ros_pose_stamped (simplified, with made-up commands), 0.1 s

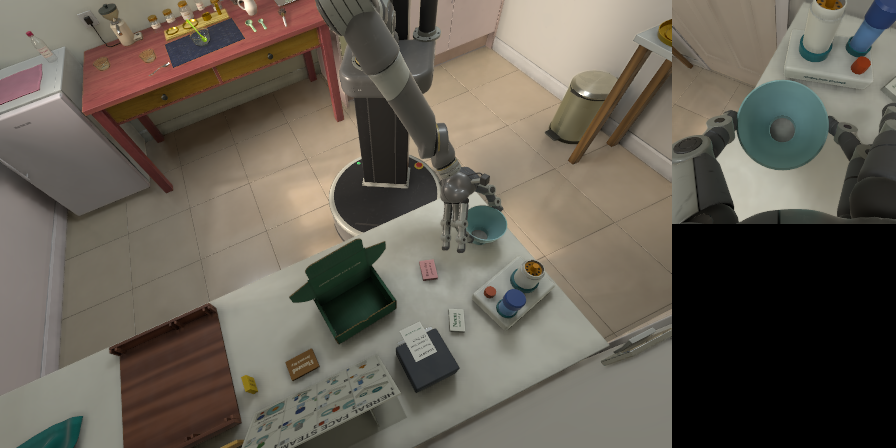R 518 356 82, 40 57 -71, 81 -58 -1, 110, tips 0 -71 176, 30 123 159, 0 63 179, -30 123 159. Base. Camera 1082 171 951, -50 -23 -84, -19 97 -15
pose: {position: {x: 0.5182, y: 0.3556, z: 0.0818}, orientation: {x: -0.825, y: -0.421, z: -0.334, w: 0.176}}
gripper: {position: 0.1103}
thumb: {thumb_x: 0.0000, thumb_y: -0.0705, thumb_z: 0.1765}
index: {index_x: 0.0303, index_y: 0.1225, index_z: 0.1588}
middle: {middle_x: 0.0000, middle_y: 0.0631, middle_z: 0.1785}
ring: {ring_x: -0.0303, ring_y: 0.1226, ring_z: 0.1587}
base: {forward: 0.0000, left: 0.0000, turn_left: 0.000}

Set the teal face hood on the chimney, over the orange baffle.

pose: {position: {x: 0.5183, y: 0.3557, z: 0.0826}, orientation: {x: -0.825, y: -0.421, z: -0.334, w: 0.176}}
gripper: {position: 0.0940}
thumb: {thumb_x: 0.0000, thumb_y: -0.0605, thumb_z: 0.1781}
index: {index_x: 0.0303, index_y: 0.1145, index_z: 0.1648}
middle: {middle_x: 0.0000, middle_y: 0.0451, middle_z: 0.1785}
ring: {ring_x: -0.0303, ring_y: 0.1146, ring_z: 0.1647}
